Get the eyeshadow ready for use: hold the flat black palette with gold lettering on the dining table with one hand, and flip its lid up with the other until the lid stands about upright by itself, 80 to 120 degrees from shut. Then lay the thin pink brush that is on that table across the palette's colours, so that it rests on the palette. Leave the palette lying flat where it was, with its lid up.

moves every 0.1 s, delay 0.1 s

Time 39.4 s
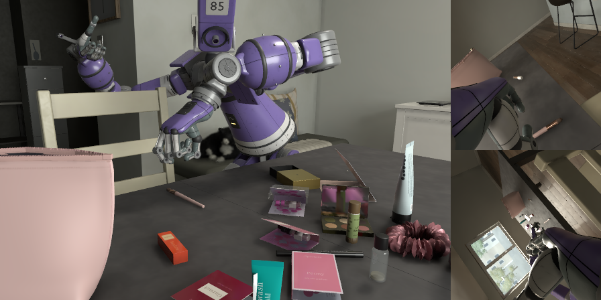C512 R398469535560440448516574434096t515487623i521606624m504607625r488607622e390528628 L475548431500600500577500564014t518474606i517433607m506457575r490460566e559487480

hold
L500500500
L499501501
L496504503t500497499i500502499m500500499
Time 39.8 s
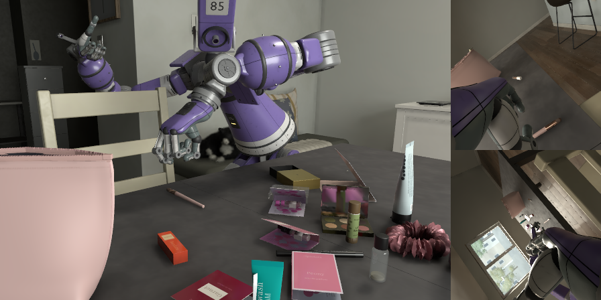C512 R398469535560440448516574434096t515487623i521606624m504607625r488607622e390528628 L474548431500600500577500564014t518474606i517433607m506457575r490460566e559487480

L493509506t500498500i500502500m500500499
L490519508
L489527509t500496499i501504499m500500498r500500498
L491530507t499500500i500501500m500500501r500500501
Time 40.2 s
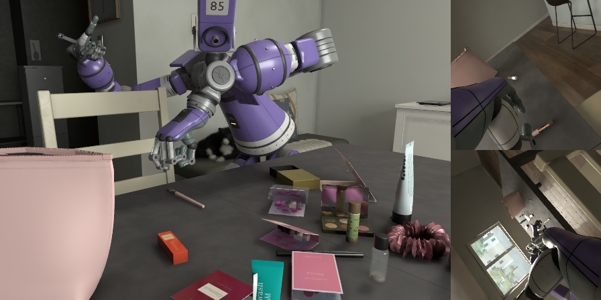C512 R398469535560440448516574434096t515487623i521606624m504607625r488607622e390528628 L471555434500600500577500564010t518471606i518435607m506457573r490460565e555486479

L495528504t500497499i500504499m500500499r500500499
L499522501t500502501i500499501m500500502r500500501
L500515500t500501501i500499501
L500507500
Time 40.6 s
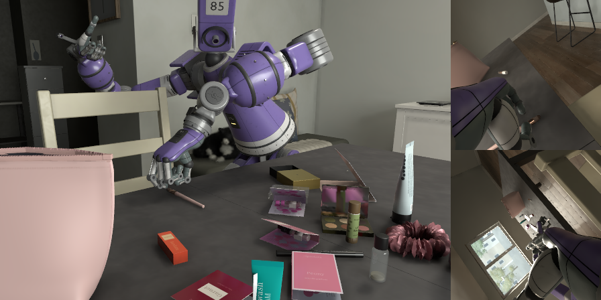C512 R398469535560440448516574434096t515487623i521606624m504607625r488607622e390528628 L470564435500600500577500564009t517471606i518436608m506457574r490460566e552487478

hold
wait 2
L500501499
L500503499
L500504500
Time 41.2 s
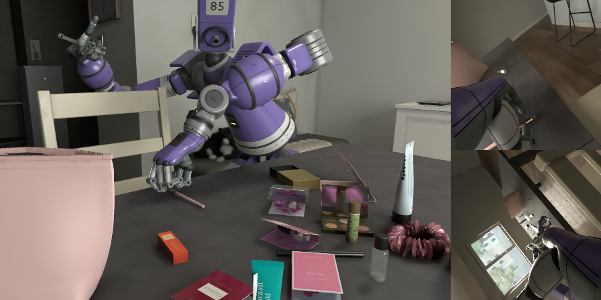C512 R398469535560440448516574434096t515487623i521606624m504607625r488607622e390528628 L470565435500600500577500564010t517471606i518435608m506457574r490460566e552487477

L501505500
L501505500501500500500
L500505500e500505499
L500505500e499503499
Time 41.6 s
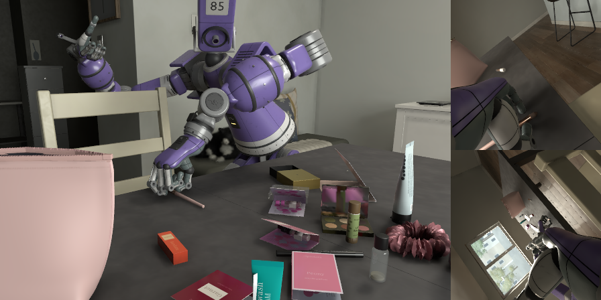C512 R398469535560440448516574434096t515487623i521606624m504607625r488607622e390528628 L470567435500600500577500564010t517471606i518435608m506457574r490460566e551488477

L500500500e500500500
Le499498500
Li499499501
hold
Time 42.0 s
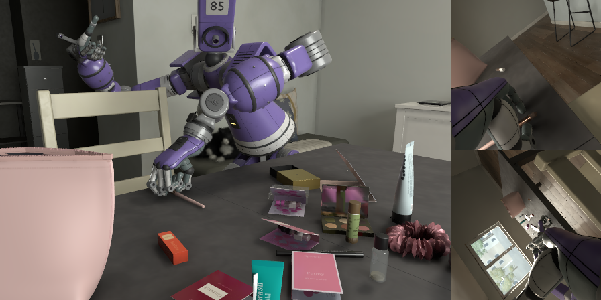C512 R398469535560440448516574434096t515487623i521606624m504607625r488607622e390528628 L470567435500600501577500564010t517471606i518435607m506457574r490460566e551488477

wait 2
Lt500498500i500501500
Lt500495500i500505500
hold
Li500505500
Lt500498500i500505500
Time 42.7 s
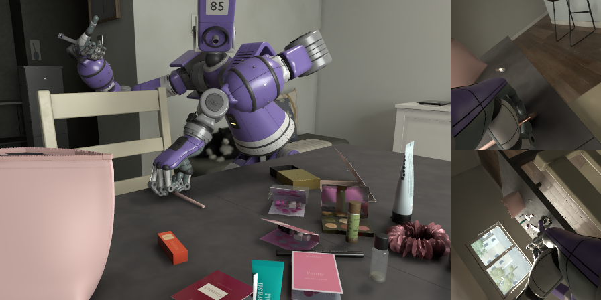C512 R398469535560440448516574434096t515487623i521606624m504607625r488607622e390528628 L470567435500600501577500564004t517467606i518439608m506457574r490460566e551488477

hold
Lt500498500i500505500
Lt500498500i500505500
Lt500501500i500501500
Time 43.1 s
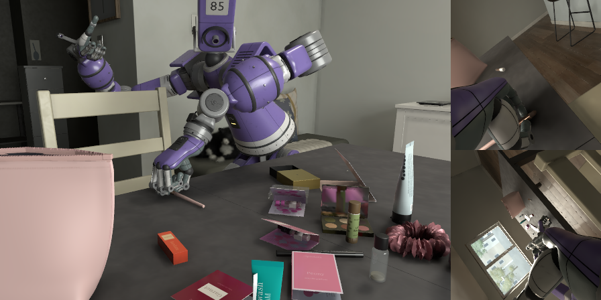C512 R398469535560440448516573434096t515487623i521606624m504607625r488607622e390528628 L470567435500600501577500564000t517465607i518444608m506457574r490460566e551488477

Lt501500498i501501498m500500499r500500499
L501502500t501498498i501502498m500500497r500500497
hold
Lt500496499i500503500m500500497r500500497
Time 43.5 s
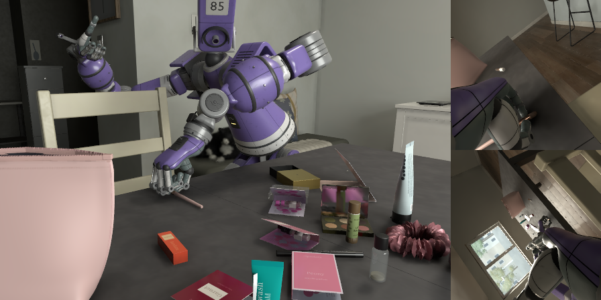C512 R398469535560440448516574434096t515487623i521606624m504607625r488607622e390528628 L470567435500600501577500564000t518465606i519445607m506457573r490460565e551488477

L500501500t500497499m500500497r500500497
Lt500497499i500503499m500500497
Li500503499m500500497r500500497
Lt500496499m500500497r500499497
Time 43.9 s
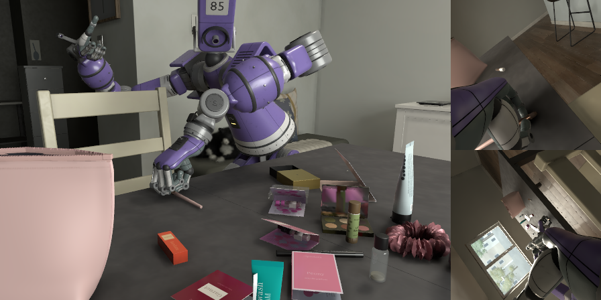C512 R398469535560440448516573434096t515487623i521606624m504607625r488607622e390528628 L470567435500600500577500564000t517464606i519445607m506457569r490460561e551488477

Lm500500497
hold
Lm500499498r500499499
hold
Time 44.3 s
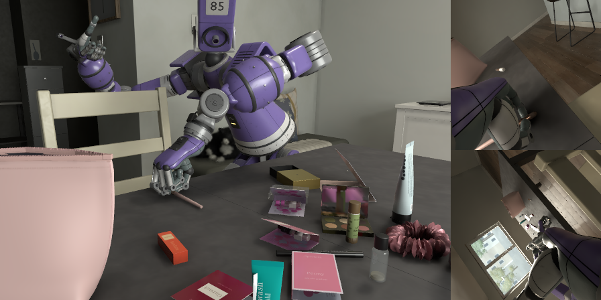C512 R398469535560440448516573434096t515487623i521606624m504607625r488607622e390528628 L470567435500600500577500564000t517464606i519445607m506456565r490458557e551488477

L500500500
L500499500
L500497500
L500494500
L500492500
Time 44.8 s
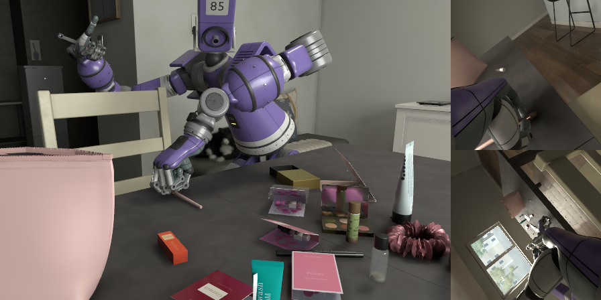C512 R398469535560440448516574434096t515487623i521606624m504607625r488607622e390528628 L470566435500600501577500564000t517464606i519445608m506456565r490458557e552488477

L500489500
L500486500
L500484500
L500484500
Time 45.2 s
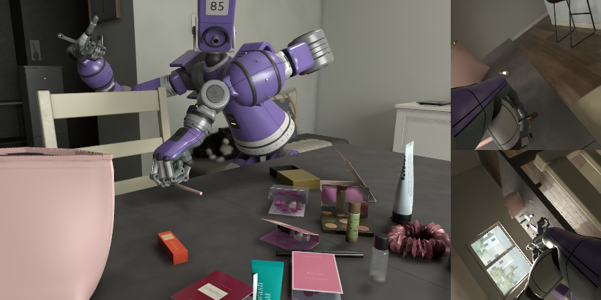C512 R398469535560440448516573434096t515487623i521606624m504607625r488607622e390528628 L470561435500600501577500564000t517464606i519445608m506456565r490458557e553487478

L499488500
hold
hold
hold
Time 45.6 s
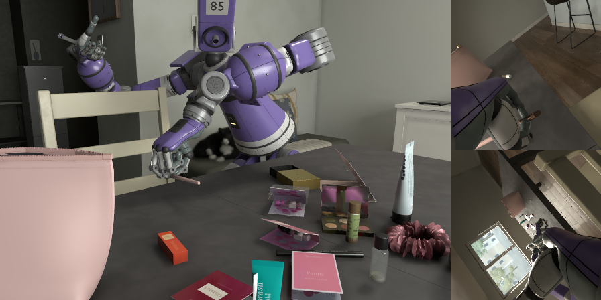C512 R398469535560440448516574434096t515487623i521606624m504607625r488607622e390528628 L470557435500600501577500564000t517464606i519445608m506456565r490458557e554486479

L507494496500497500500
L514486491499494500500
L524476484499491500500
L531471479499488500500
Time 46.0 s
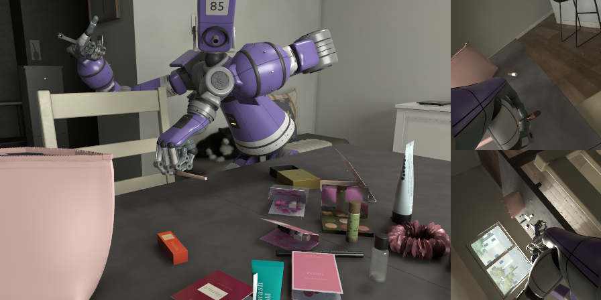C512 R398469535560440448516573434096t515487623i521606624m504607625r488607622e390528628 L473553432500600500573500568000t517464606i519445608m506456565r490458557e556487479

L536471476499486500500
L540475474499484500500t501498499i501504498
L543482472499483500500
L544489471499482500500
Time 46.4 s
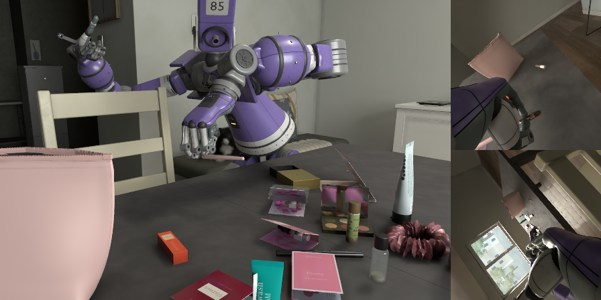C512 R398469535560440448516573434096t515487623i521606624m504607625r488607622e390528628 L489542422499600498558502582000t517464606i519445608m506456565r490458557e566491483

L545494470499482500500
L546498469499481499500
L546500469499482499500
L546500469499482500500
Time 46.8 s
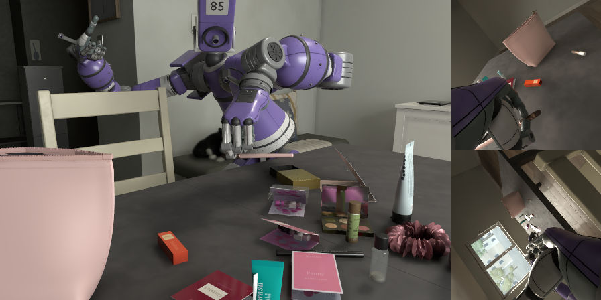C512 R398469535560440448516574434096t515487623i521606624m504607625r488607622e390528628 L509540408499600497532503595000t518464606i519445608m506456565r490458557e571499485

L546500470499482500500
L545500470498482499500
L546502470498481499500
L543506471498482500500
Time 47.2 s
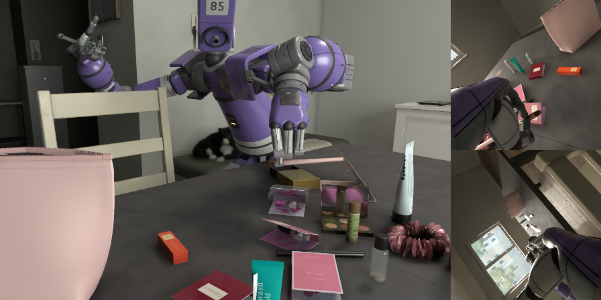C512 R398469535560440448516574434096t515487623i521606624m504607625r488607622e390528628 L526540397499600496510504599000t518464606i519445608m506456565r490458557e571500485

L532519478499487500500
L518530487499493499500
L508532494
L502522498
